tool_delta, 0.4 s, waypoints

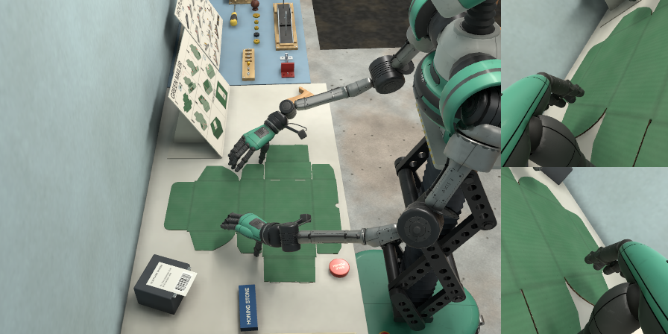R -51 1250 1322, -37 91 -16, -67 -39 -63, 96, tips 13 -14 122, 21 106 124, 4 106 125, -13 107 122, -28 104 102. L -65 1250 1016, -37 91 18, 62 38 -68, 96, tips 14 13 123, 21 -106 124, 4 -106 125, -13 -107 122, -28 -104 102. Base. Camera 2085, -3 69 72, 100 4 0

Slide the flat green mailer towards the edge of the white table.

R501500501499500500500t505502501r500500500 L501500501501500500500t503498501m500500500r500500500 B494506492
